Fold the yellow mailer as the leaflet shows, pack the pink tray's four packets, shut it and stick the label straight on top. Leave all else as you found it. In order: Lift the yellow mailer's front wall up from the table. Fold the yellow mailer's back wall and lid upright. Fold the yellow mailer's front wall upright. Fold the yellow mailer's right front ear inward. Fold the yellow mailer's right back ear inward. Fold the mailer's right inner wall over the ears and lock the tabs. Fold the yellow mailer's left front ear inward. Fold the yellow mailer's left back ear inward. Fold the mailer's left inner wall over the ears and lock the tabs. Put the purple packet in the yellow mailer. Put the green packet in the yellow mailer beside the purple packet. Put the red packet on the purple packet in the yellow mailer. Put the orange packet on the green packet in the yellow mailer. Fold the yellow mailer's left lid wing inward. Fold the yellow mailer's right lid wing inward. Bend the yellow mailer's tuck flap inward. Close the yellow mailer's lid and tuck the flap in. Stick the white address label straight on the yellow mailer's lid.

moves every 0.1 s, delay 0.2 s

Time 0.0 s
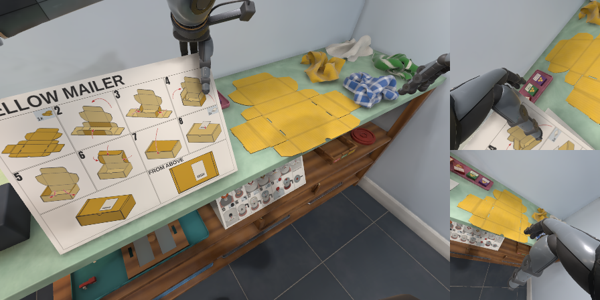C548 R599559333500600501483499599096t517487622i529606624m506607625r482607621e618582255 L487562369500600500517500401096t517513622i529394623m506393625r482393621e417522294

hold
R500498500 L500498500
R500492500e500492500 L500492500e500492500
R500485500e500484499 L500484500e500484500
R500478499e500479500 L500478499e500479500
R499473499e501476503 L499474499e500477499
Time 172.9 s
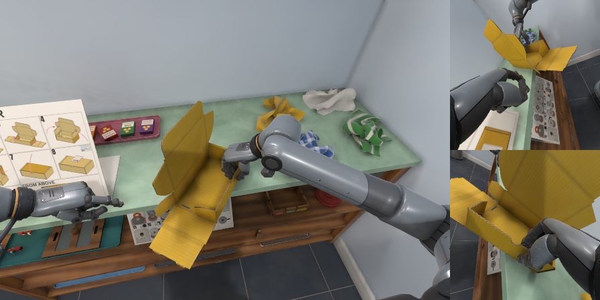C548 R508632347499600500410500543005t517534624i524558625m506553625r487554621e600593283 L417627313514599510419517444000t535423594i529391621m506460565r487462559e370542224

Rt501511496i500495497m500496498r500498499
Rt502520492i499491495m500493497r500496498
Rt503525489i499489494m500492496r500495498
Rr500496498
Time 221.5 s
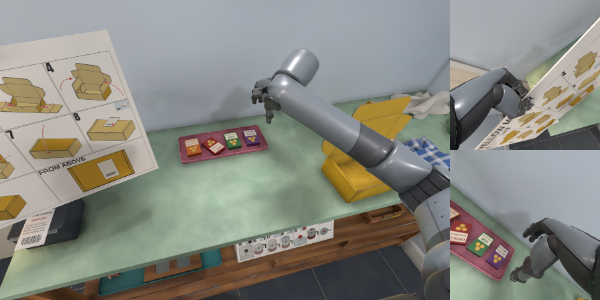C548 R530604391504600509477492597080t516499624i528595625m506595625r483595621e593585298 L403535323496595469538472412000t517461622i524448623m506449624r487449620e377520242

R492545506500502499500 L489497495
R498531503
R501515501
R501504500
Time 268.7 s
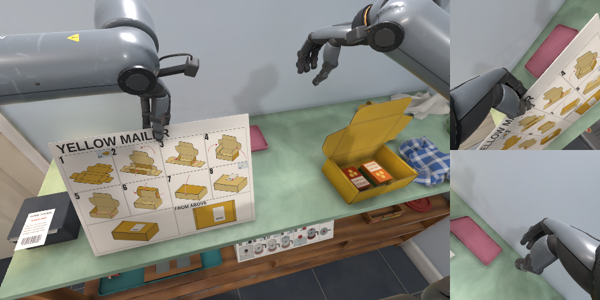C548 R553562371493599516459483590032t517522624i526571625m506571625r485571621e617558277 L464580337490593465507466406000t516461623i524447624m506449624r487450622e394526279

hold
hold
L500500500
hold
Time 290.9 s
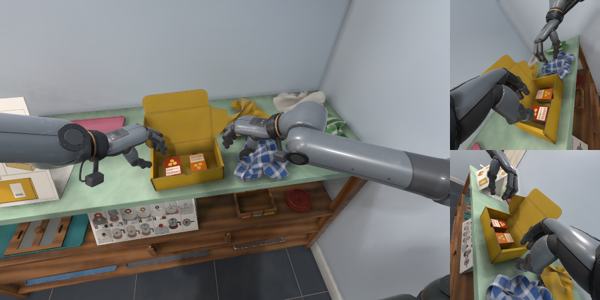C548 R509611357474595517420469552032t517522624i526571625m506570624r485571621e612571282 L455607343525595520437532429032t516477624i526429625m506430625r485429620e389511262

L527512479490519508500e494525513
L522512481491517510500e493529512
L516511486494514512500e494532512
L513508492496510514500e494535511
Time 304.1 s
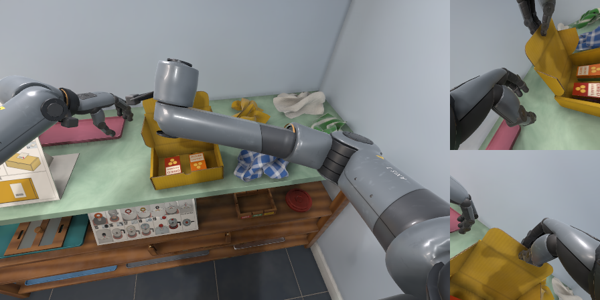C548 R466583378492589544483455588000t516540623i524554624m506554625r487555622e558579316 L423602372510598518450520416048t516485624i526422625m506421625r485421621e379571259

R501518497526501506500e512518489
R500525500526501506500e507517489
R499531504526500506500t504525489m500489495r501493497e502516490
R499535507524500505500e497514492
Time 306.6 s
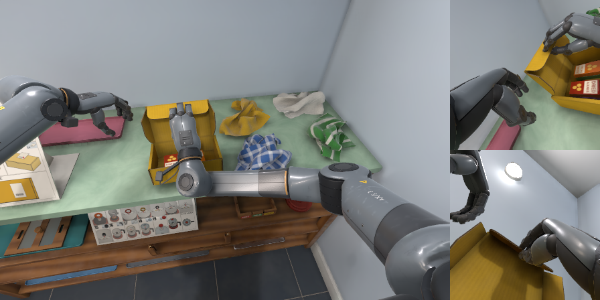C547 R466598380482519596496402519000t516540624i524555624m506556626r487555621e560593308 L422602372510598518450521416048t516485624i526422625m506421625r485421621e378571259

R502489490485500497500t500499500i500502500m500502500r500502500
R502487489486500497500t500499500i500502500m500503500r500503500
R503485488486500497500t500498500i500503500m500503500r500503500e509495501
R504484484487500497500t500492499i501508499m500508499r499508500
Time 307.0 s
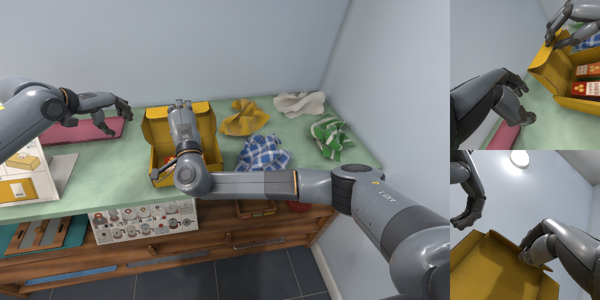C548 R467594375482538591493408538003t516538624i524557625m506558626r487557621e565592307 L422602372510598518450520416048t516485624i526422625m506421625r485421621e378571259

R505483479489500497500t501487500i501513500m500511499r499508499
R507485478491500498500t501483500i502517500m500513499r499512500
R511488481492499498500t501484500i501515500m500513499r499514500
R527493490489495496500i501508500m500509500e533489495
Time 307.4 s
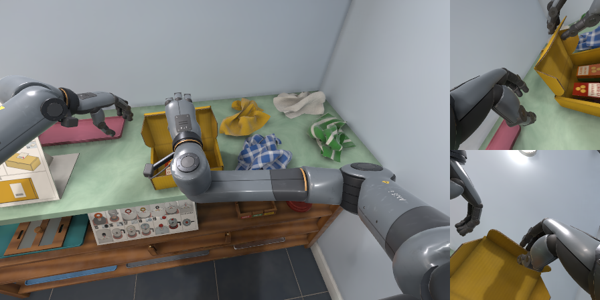C548 R469587366484556581489417555028t517525624i526570625m506570625r486567621e569592306 L423602372510598518450520416048t516485624i526422625m506421625r485421621e379571259

R545497499485491494500m500505500r499507500e557477489
R556499503482488493500e569467480
R559500503482487492500e569457473
R558500502482487492500e565447467
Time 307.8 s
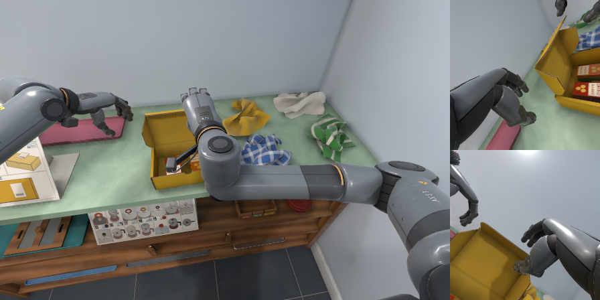C548 R482586363481570569479429567046t517515624i526578625m506578625r485578621e583587303 L423602372511598518450521416048t516485624i526422625m506421625r485421621e379571259

R555501503482487492500e553437465
R547503507483487493500e536437470
R537506514484488493500
R521512526487486493500
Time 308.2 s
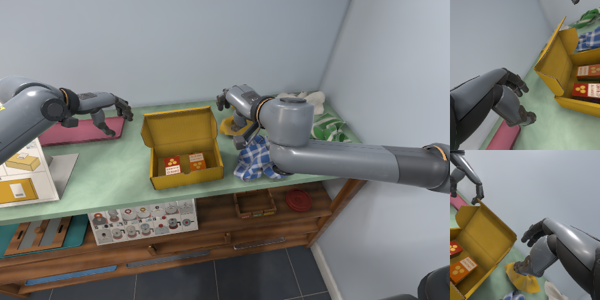C548 R506587363479588543457452576047t517515624i526578625m506579625r485579621e609565290 L422602372510598518450520416048t516485624i526422625m506421625r485421621e379571259

R505518538491483494500
R493523547493482494500
R487525548493483494500
R487520537495486495500
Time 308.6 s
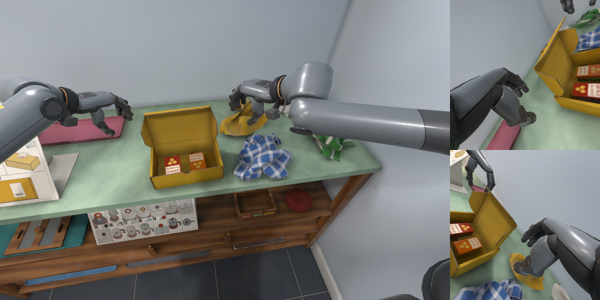C548 R514593375480595523436470571047t517515624i526578625m506579625r485579621e611550289 L422601372510598518450520416048t516485624i526422625m506421625r485421621e378571259

R490513524497491496500
R495507511499496497500
R499502503500499499500
R501500499500500500500
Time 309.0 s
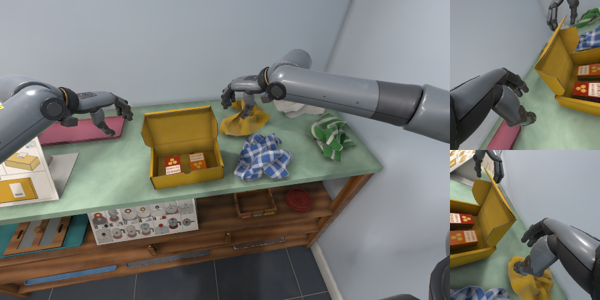C548 R509600388483598513423479560047t517515624i526578625m506579625r485579621e599552303 L423602372510598518450520416048t516485624i526422625m506421625r485421621e379571259

hold
hold
R482500498500503500500 L517500505500497500500
R464500495500506500500 L534500510500495500500
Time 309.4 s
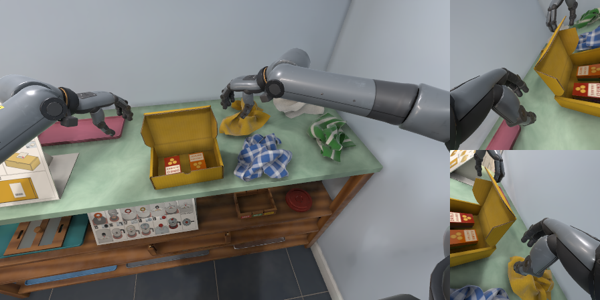C548 R509600389483598513423479560047t517515624i526578625m506579625r485579621e598553304 L423602372510598518450520416048t516485624i526422625m506421625r485421621e379571259

R460500493500502500500 L538499510500498500500
R467500492500496500500 L533500507501504500500
R475500491501492501500 L526500502501508500500
R481500490501491501500 L522500499501509499500
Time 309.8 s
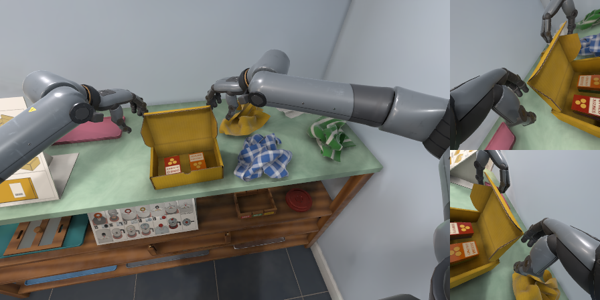C548 R495600386484598513424480561047t517515624i526578625m506579625r485579621e591555309 L437601375510598518451521415048t516485624i526422625m506421625r485421621e383574265

R484500491501491501500 L518500498502509499500e503498505
R485500491501491502500 L517501497502509499500
R490501492501493502500 L513501496501507499500
R494502491501494503500t500501500 L509502494502506498500t501499500
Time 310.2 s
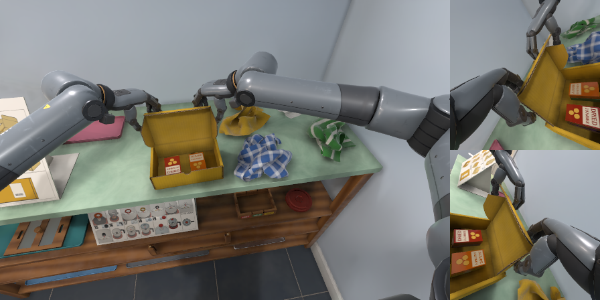C548 R487601383481597512416477550048t517514624i526578625m506579625r485579621e588556311 L445602375513597519441523423048t516486624i526422625m506421625r485421621e385574268

R499503486502494505500 L506504488504506496500
R503506480503493507500t500502500 L504506481505507495500t501498500
R504510478503493508500e516504489 L504509479506507494500
R505513480503493508500t500503500 L503512481507507494500t501497499
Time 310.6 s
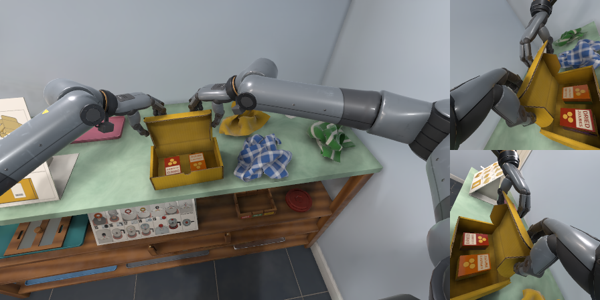C548 R486602378475596513414472543049t517513624i526578625m506579625r485579621e589557309 L448604371518596521435528429049t516486624i526422625m506421625r485421621e384576266

R505517482503492508500 L503516483506508493500
R505519485502490508500i500499500 L502519485505510493500t501497499
R504521487502487509500t501503500i500498500 L501520487505512493500t501498500
R504520489502486509500 L501520488505514493500
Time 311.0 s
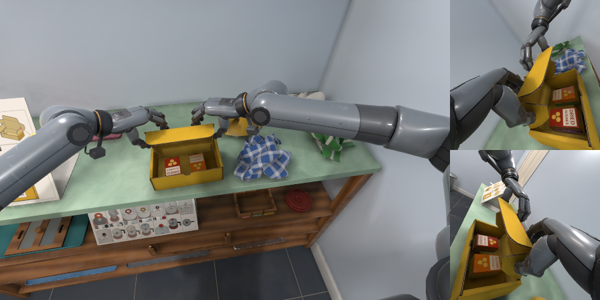C547 R487608370461591514414458529048t516515624i527580625m506579625r485579621e597562304 L450610362532591527430542442047t517485623i526421625m506421625r485421621e381581256

R503516491501488508500 L501516491504513493500
R502512494500490506500i500497500 L501511494503510495500
R501507496500494503500 L501506497i500502500
L500502499500502499500
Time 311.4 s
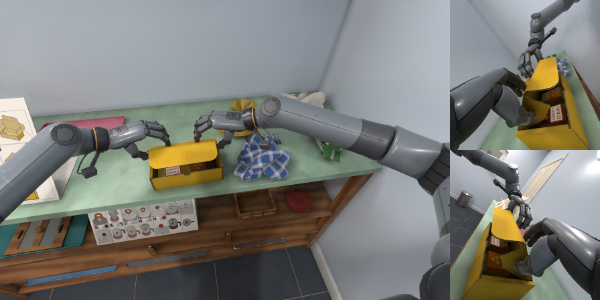C548 R488614366449586509415449514047t517515624i527579625m506579625r485579621e597572300 L450615358544586526426551457047t517485623i526421625m506421625r485421621e383587253

hold
L500500500t500498501
R500500500
R502502502500501500500i500497500 Lt500504500i500495500m500495500r500495500
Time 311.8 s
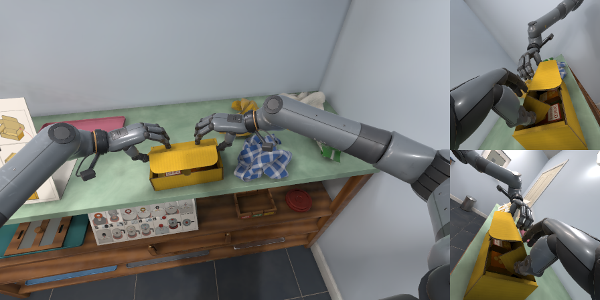C548 R488615365448585507416447511047t517515624i526579625m506579625r485579621e596576300 L450616358546585525425553459047t517485624i526422625m506421625r485421621e384589253

R505504505500505500500 Lt500505500i501494500
R507506507500507500500t500501500 L498500498500498500500t499506500
R507507506500507500500 L492498496500496501500i500498500
R506506504500505500500t499499500 L488496493500494501500
Ri500497499 L486494491499493501500t500500499
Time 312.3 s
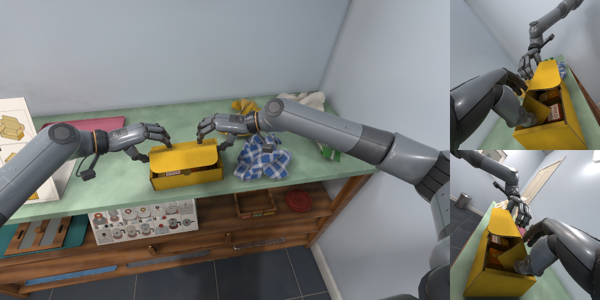C548 R490617367448585510417447517046t517516624i526579625m506579625r485579621e598575298 L450616357545585526426552458058t517490624i527416625m506416625r484417621e383588251

L488485489498490502500
Rt500499500 L494470487497484503500t500499500
Ri500496500 L503465486497481503500
L513476488498482502500
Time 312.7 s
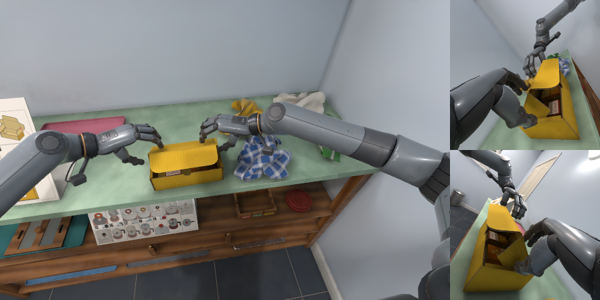C548 R492617368448585512418447520047t517516624i527579624m506579625r485579621e599575298 L445613354541586530430550450058t517491623i527416625m506416625r484417621e379584245

Ri500495500 L521487491498483501500
L527495494498482500500e519549499
L530498496499479500500e534568505
L532499497499476501500
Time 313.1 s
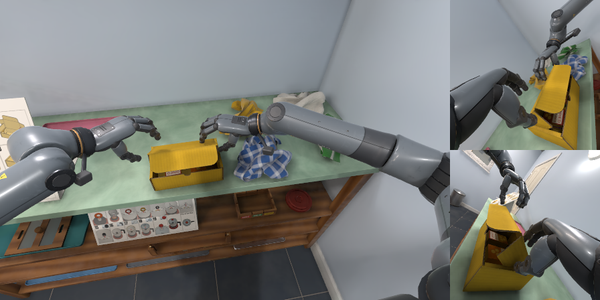C548 R491617368448585512418447520047t517515624i526579625m506579625r485579621e598575298 L448603349528589535444545431058t517490624i527416625m506416625r484417621e374576240

L538499497498472502500
L542501497498469501500
L537507502501475500500
L528515507501484501500
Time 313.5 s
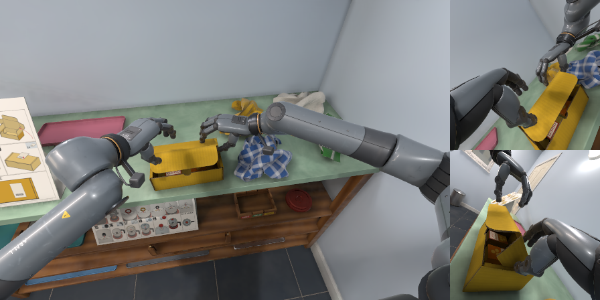C548 R492617368448585512418447520047t517515624i526578625m506579625r485579621e599575298 L462602347514590541471543415058t517490624i527416625m506416625r484416621e391602245

L515521509494492501500
R499500501 L505521510486496501500
R497498504500499499500 L500519509483497501500
R493494510500498498500 L500515507485498501500
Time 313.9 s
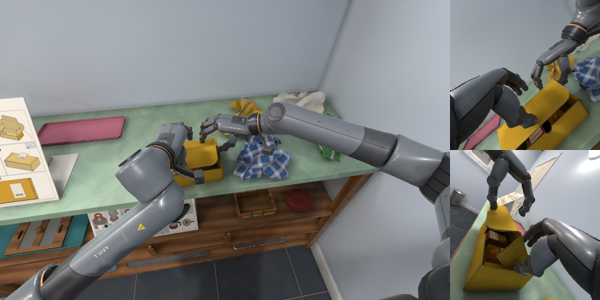C548 R491617368448585512418447520046t517515624i526578625m506579625r485579621e598575298 L473607349502591541495541409058t517490624i527416625m506416625r484416621e408612254

R485487520500497496500i500501500e480491520 L500509504491499500500
R478482529499495494500i500503500e468487528
R475481532499494493500 L499501500499500500500t501500500
R473485530499494493500i500502500 Li500501500
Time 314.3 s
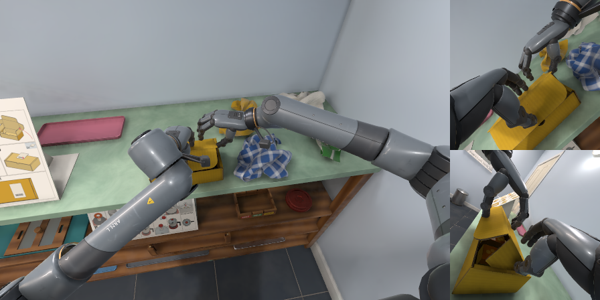C548 R487614374452587510415451517046t516514624i526575624m506579625r485579621e590572306 L473613351500598521497521402058t516490624i527416625m506416625r484416621e412611261

R471498522499495493500
R469511514500496493500i500501500 Li500502500
R468520508501497493500
R470524503500498495500 Lt500499499
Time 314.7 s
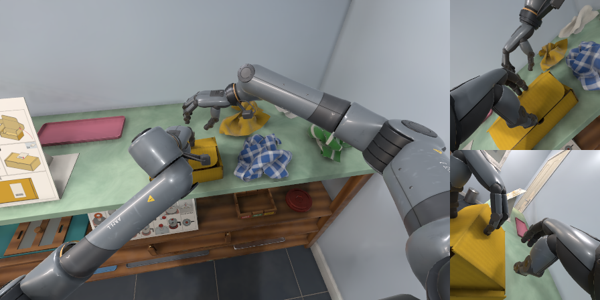C548 R478610385459591504410459511047t517515624i526578624m506579625r485579621e575570314 L473613351500598520497520402058t517490624i527415625m506416625r484416621e412610261

R476525497500499497500 Li500502500
R483525492 Li500503500
R488521491e494507498
R491516492e496505499
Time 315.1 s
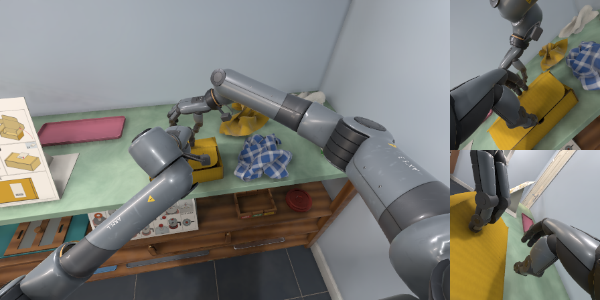C548 R465619386466594502406466508047t517515624i526578624m506579625r485579621e560572318 L473613351500598520497520402058t517490623i527415625m506416625r484416621e413610261

R494508496
Lt499499501i500503500
Rt502500500
hold
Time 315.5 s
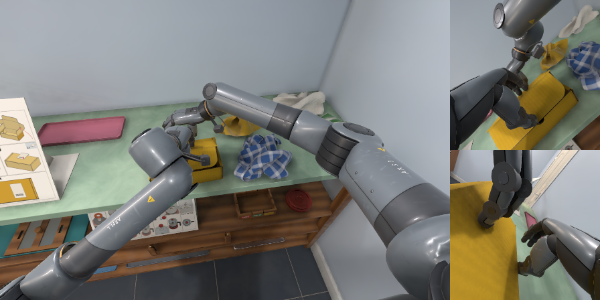C548 R461626384466594503406466508047t515515624i526578624m506579625r485579621e557575317 L473614351500598520497520402058t517491623i527416625m506416625r484416621e412611261

L499501501501500500500
Rt503500500 L498506505505500500500
L497511509509500500500t500498500
Rt503499500 L497512512
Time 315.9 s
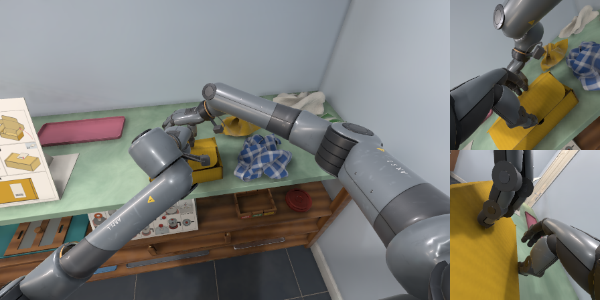C548 R461626384466594503406466507046t515515623i526578624m506579625r485579621e557575317 L473614352500598522497522402058t517491624i527417625m506416625r484416621e412611261

L497512512t500497500
Rt504499501 L499513506498500500500
L501514498496500500500t499496500e498500500
L501510495496500500500i500499500e498499499
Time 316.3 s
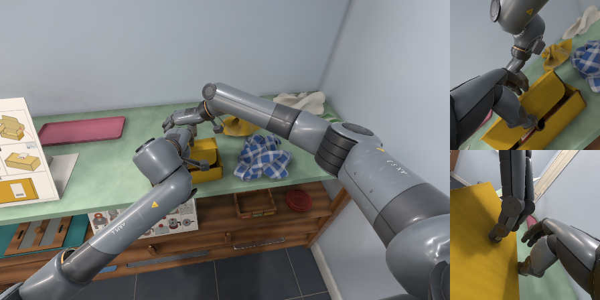C548 R461626384466594503406466507047t516515623i526578624m506579625r485579621e557575317 L472619356500596527497527404058t517492624i527418625m506416625r484416621e412612259

Lt500495500e499500499
Rt504500500 Lt500497500i500503500m500502500r500504500
Lt501494500i500506500m500504500r501506500
L500504501497500500500
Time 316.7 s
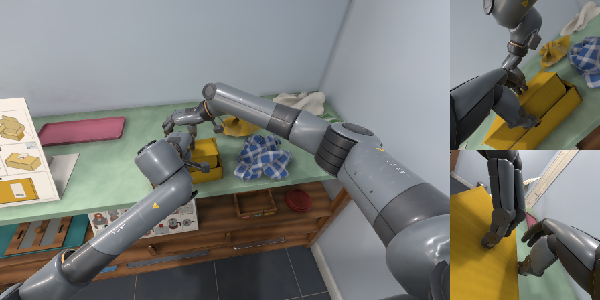C548 R461626384466594503406466507047t516515624i526578624m506579625r485579621e557575317 L472621355500597525498525403059t517491624i527416624m506415625r484417621e411611259

L500505503485499500500m500503500
L501507505473497500500t500494500i500504500
Rt504500500 L501508506470496500500t500493500i500504500m500502500r500501500
L501509506475496500500t500494500i500502500m500501500
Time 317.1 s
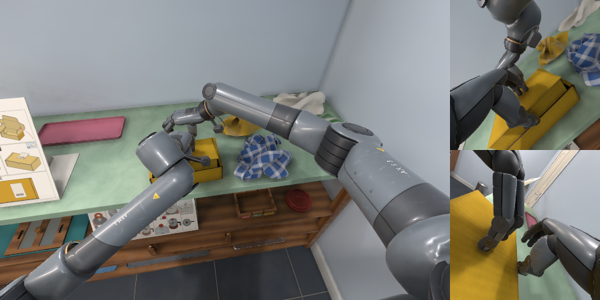C547 R461626384466594503406466507047t516515624i526578624m506579625r485579621e557575318 L472622355500600506500506400057t518492624i527420624m506418624r485422621e415609266

L501506504485497500500i500498500m500499500r500495500
Lt499504499i501494500m500496500r499493500
Lt499504500i501492501m500495501
Rt502499500 Li501491501m500495501
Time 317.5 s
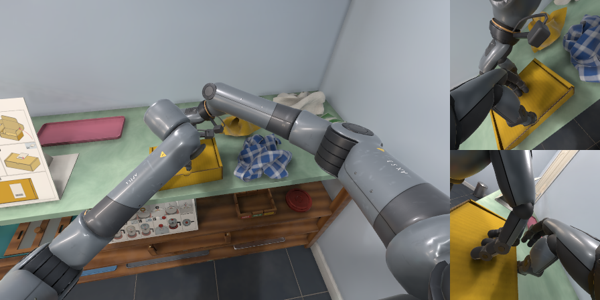C548 R461626384466594503406466507046t518516624i526578624m506579625r485579621e557575317 L473624356500599483504483402050t517487624i526422624m506419624r484419621e421606274

L500503500
R500501501500500500500t502499500 L500500501500500500500i501491500m500496501
L500501501i501491500
R500500500
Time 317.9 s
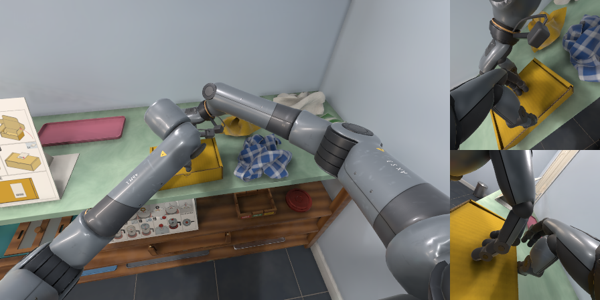C548 R461626384466594503406466507047t518515624i526578624m506579625r485579621e556575317 L473623356500599483504483401057t517490624i527417625m506416625r484416621e421606274

hold
Rt501499500
hold
R500501499 L500503501i500497500
Rt501499500 L500505501499500500500m500499500
R503497501499501501500t501499500 L499502500
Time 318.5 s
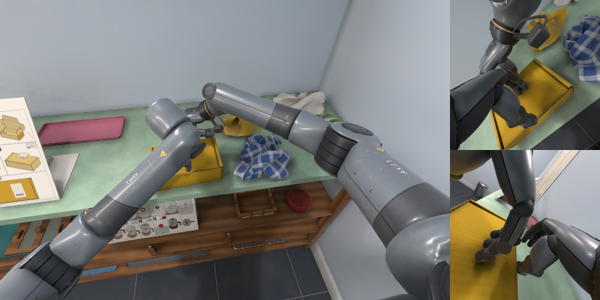C548 R461626384466594503406466507047t518515624i526578624m506579625r485579621e557575317 L473623356500599484504484401059t517490624i527415625m506415625r484416621e421606274

R506490504t501499500 L498496500
R510482507 L495487499i500498500
R512476509t499500500 L492477498501501500500i500501500m500501500
R516476506500501499500 L482478492505503499500i500503500
